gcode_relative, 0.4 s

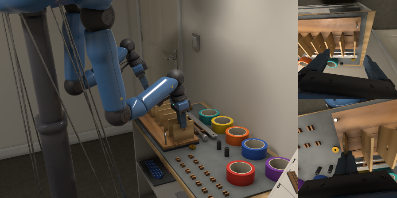R 429 -76 111, 11 0 -99, -1 100 -1, 5. L 376 248 206, 33 -8 -94, 23 97 0, 94. Base. Camera -152 -1403 814, 29 88 -37, 94 -33 -7

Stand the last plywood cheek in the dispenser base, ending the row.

T1 G91 G1 X0.0 Y0.0 Z-0.9 A0.0 B0.0 C0.0 S21.9
